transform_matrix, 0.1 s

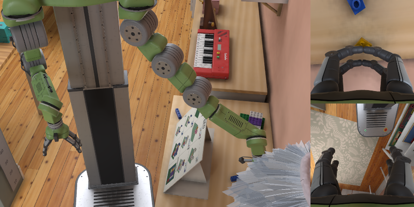R 158 -165 877, 1 0 -100, 0 100 0, 126, tips 18 -74 147, 18 74 147, -18 74 147, -18 -74 147. L 318 701 736, 12 27 -96, -92 39 0, 0, tips 18 8 130, 18 -5 130, -18 -6 130, -18 6 130. Base. Camera 1245 147 2109, -73 6 -68, 10 99 -2
right matrix: -1.000 0.002 0.006 0.158 0.002 1.000 -0.005 -0.165 -0.006 -0.005 -1.000 0.877; gripper: 0.126; thumb: 0.018 -0.074 0.147; index: 0.018 0.074 0.147; middle: -0.018 0.074 0.147; ring: -0.018 -0.074 0.147
left matrix: -0.373 -0.920 0.119 0.318 -0.880 0.391 0.269 0.701 -0.294 -0.004 -0.956 0.736; gripper: 0.000; thumb: 0.018 0.008 0.130; index: 0.018 -0.005 0.130; middle: -0.018 -0.006 0.130; ring: -0.018 0.006 0.130
base: 0.000 0.000 0.000

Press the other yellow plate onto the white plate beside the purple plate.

right matrix: -1.000 0.002 0.005 0.157 0.002 1.000 -0.004 -0.165 -0.005 -0.004 -1.000 0.877
left matrix: -0.372 -0.920 0.123 0.318 -0.877 0.392 0.277 0.701 -0.303 -0.005 -0.953 0.732; thumb: 0.018 0.007 0.130; index: 0.018 -0.002 0.129; middle: -0.018 -0.004 0.129; ring: -0.018 0.004 0.129
